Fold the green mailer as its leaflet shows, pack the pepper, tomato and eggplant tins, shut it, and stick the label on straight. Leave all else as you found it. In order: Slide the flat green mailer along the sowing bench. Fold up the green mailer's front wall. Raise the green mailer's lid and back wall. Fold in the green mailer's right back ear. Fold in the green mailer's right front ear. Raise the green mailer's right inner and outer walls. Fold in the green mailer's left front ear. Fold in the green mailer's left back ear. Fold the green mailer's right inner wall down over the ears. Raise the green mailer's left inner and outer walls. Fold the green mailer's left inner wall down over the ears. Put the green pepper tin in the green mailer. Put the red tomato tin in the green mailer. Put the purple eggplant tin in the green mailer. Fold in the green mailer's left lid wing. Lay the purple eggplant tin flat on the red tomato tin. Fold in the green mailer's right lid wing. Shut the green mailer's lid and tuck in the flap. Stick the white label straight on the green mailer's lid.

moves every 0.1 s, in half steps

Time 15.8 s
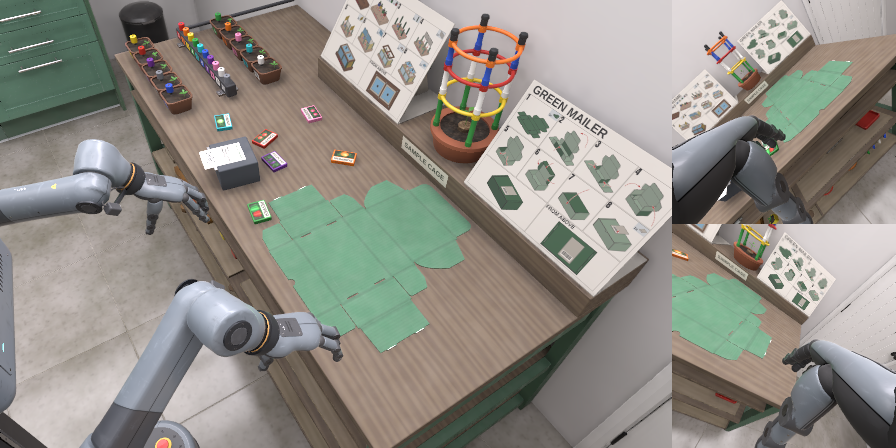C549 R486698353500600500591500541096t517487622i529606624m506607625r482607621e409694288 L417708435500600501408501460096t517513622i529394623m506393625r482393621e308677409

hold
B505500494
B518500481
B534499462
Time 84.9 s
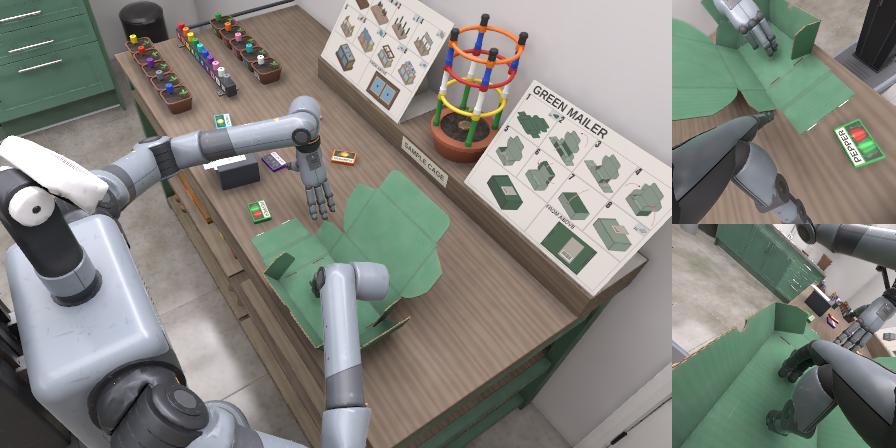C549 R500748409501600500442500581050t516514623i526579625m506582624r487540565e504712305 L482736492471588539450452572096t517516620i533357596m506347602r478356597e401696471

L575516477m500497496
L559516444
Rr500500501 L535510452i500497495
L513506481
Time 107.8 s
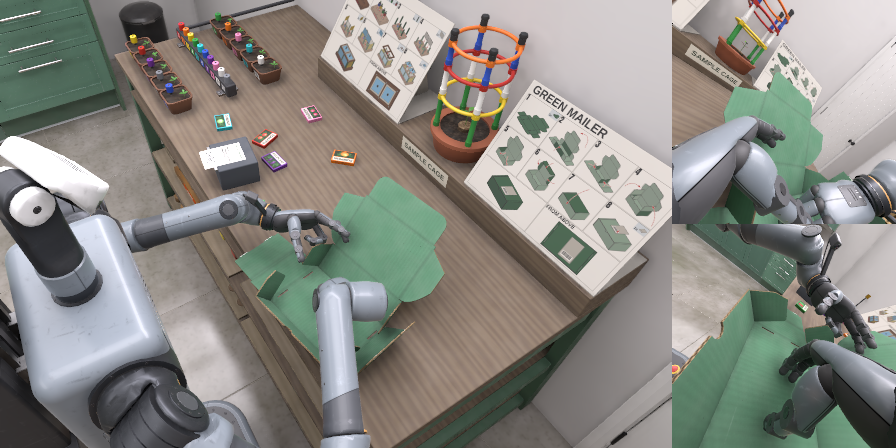C549 R502748401501600499457501590057t517509624i527583624m506583624r487540567e504710293 L497725432553517417416499446096t517513622i529394623m506393624r487460567e364731435

R515514508501516502500t498503500 L531500517501516502500
R512514504501510502500 L523500511501510502500
R507514502501506502500 L512500504500504500500
Rt499504500
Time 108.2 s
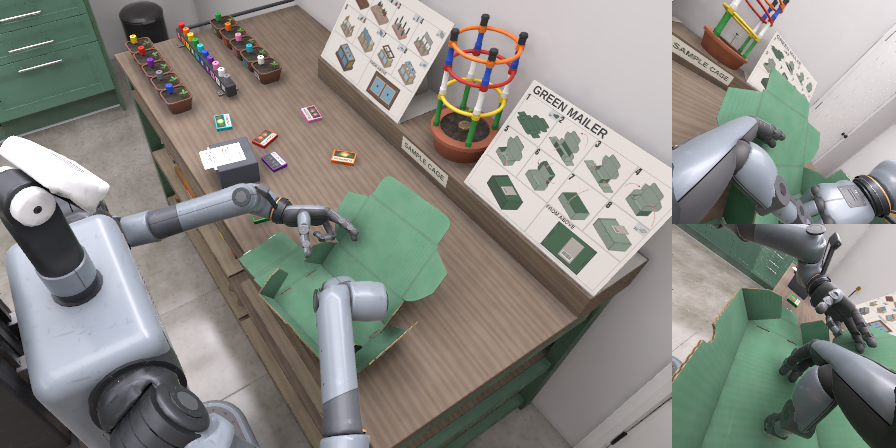C549 R503748402500600500463501593057t516509624i527583624m506583624r487540567e504711293 L500725434547517414412499452096t517513622i529394623m506393624r487460567e370730440

hold
Rt500504500
Rm500501500
Rt500505500
L503504503
Rt501505500m500501501
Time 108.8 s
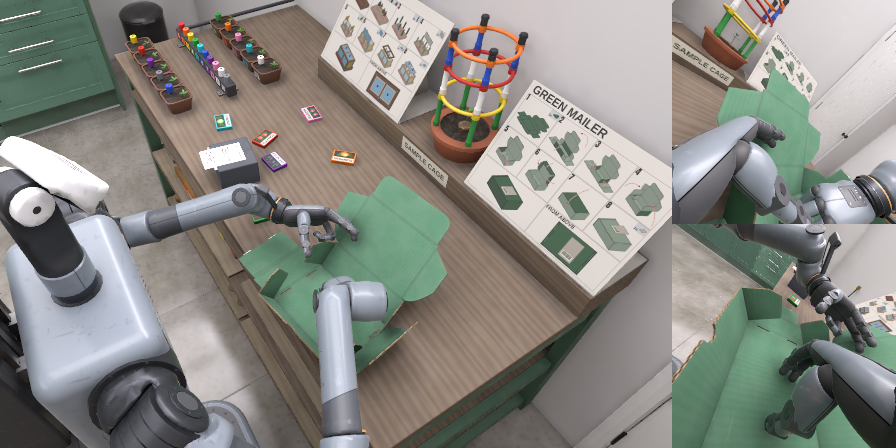C549 R503748402501600499463501593057t516510624i527583624m506583624r487540567e504711293 L500725434548517414413499452096t517513622i529394623m506393624r487460567e370730440

hold
Lr500499500
hold
hold
Rt501506500
hold
Rt502506500
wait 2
Lr500501501
Rt502507500
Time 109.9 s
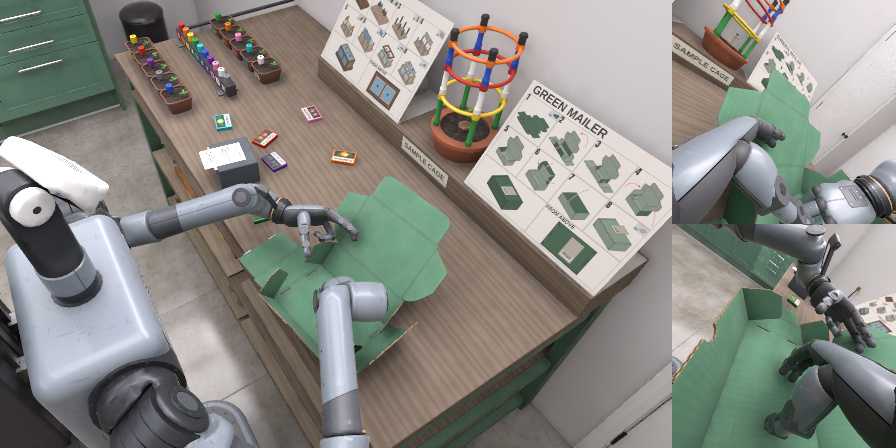C549 R503748402500600500463500593057t516510623i527583624m506583625r487540567e504711293 L500725434548517414413499451096t517513622i529394623m506393624r487460567e370730440

hold
hold
hold
Rt503507500 Lr500500499
hold
hold
hold
Rt502508500
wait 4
Rm500500501
hold
hold
Rm500499500
hold
hold
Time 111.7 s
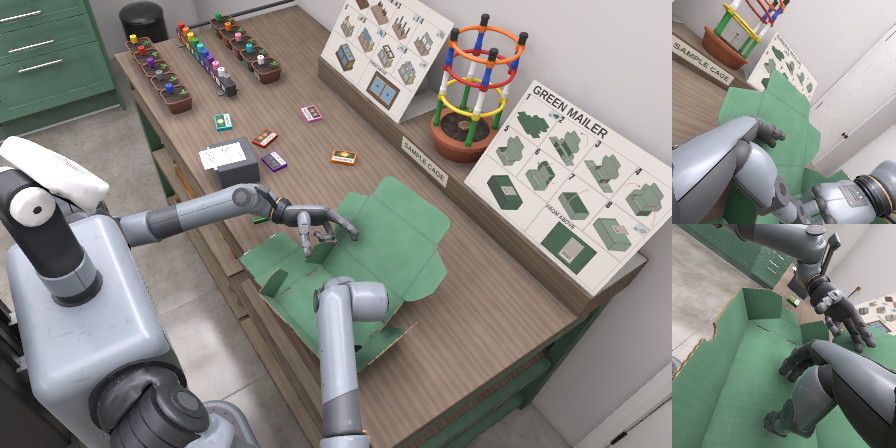C549 R504748402501600500463500593055t517511624i527583624m506583625r487540567e504711293 L500725434548517414413499452096t517513622i529394623m506393624r487460567e370730440

R499516498 L481506494500490500500
R499518498t502506500 L459508484502478499500
R499522498t501506500 L447508480503474497500
L449508481501474497500
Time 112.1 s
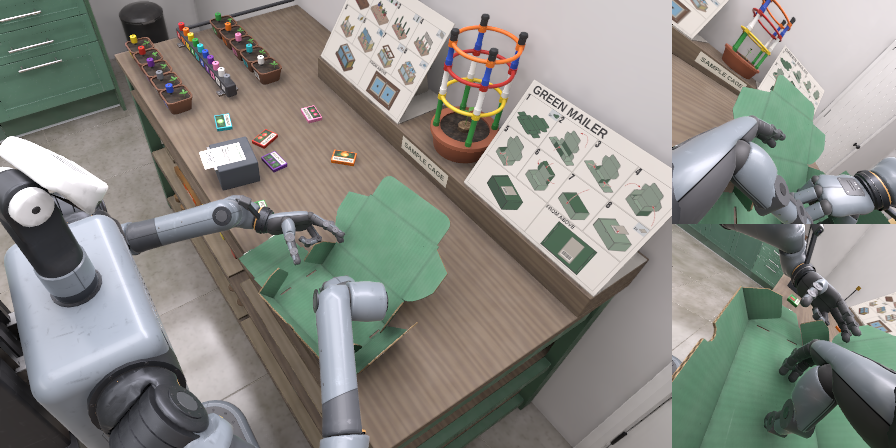C549 R504748402501600500463501593055t517511624i527583624m506583625r487540567e504711293 L492726431560518422421501439096t517513622i529394623m506393624r487460567e360731433

R499524498 L464516487495480504500
Rt501505500 L478522493491488510500
R501524497 L485520488494494506500
L484514484500498500500
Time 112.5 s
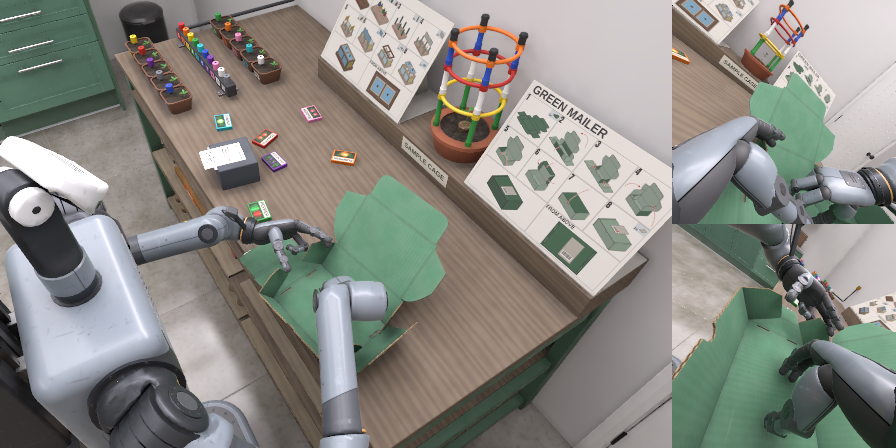C549 R504748402501600499463501593055t517511623i527583624m506583624r487540567e504711293 L486729429567517427427497432096t517513622i529394623m506391624r487460567e352731421

L483512482500500500500m500501501
L484512484497502503500m500502501
L486512484496502506500m500503501
L486514484494502508500m500503501
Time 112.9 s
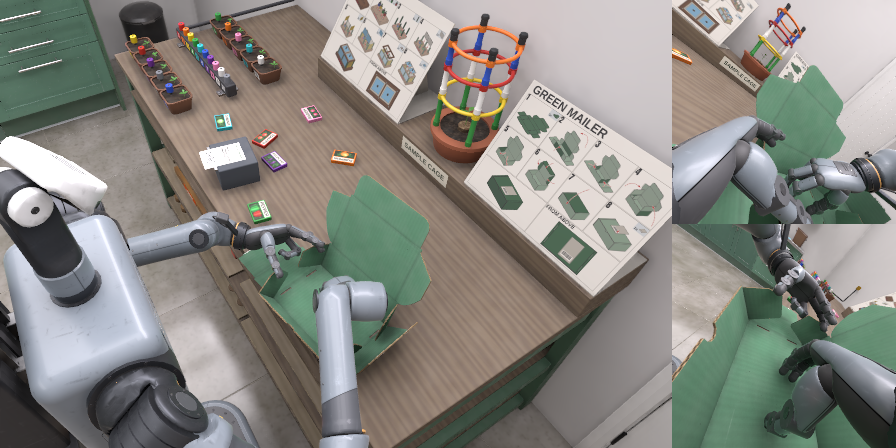C549 R504748402501600500463501593055t517511623i527583624m506583624r487540567e504711293 L482729425567517427427497432096t517513622i529394623m506392624r487460567e348730418

L488514483492502509500m500503501
L489516487492502507500
Rt501504501 L493516492492502507500
L496514495
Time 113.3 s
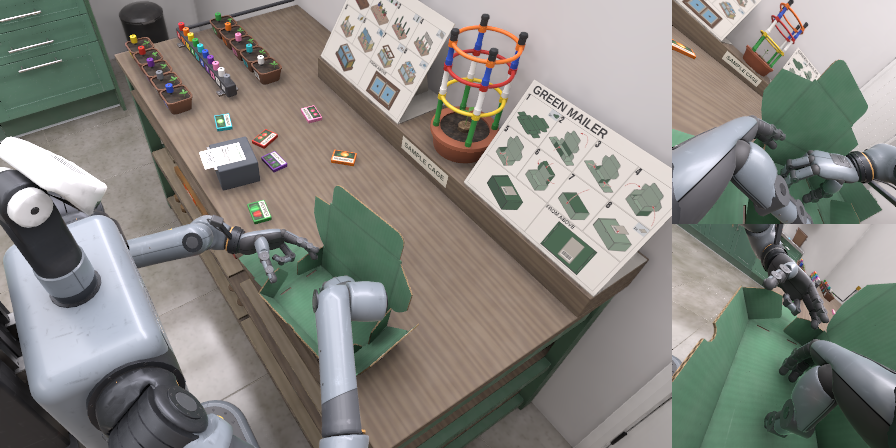C549 R504748402501600500463501593055t517511624i527583624m506583624r487540567e504711293 L479729422566517427427494432096t517513622i529394623m506396625r487460567e345728415

L501514497494500506500m500498500
Rt500504500 L504512501m500497499
Lm500496499
R501524497t500503500 Lm500495499
Rm500498501 Lm500494499
hold
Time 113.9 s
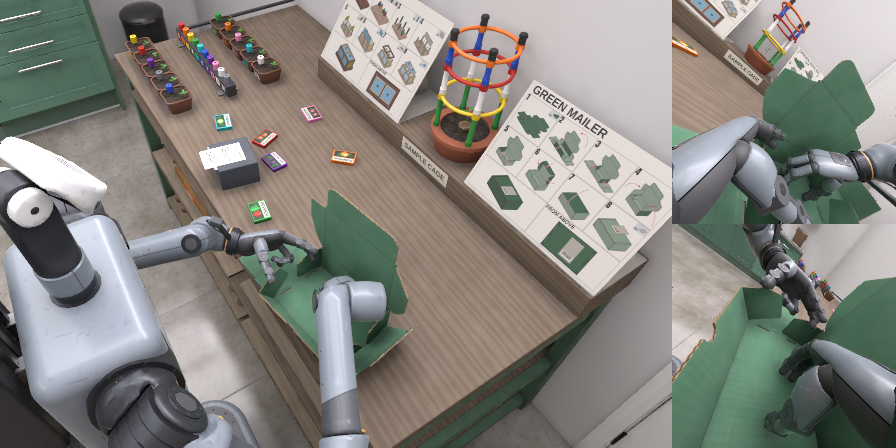C549 R504748402501600500463501593055t517511624i527583624m506583625r487540567e504711293 L479730421566516427427493432096t517513622i529394623m506395625r487460567e344728414

Lm500494498
R501524497t500503500 L504512505
Rm500499500 Lm500494498
Rt500502500
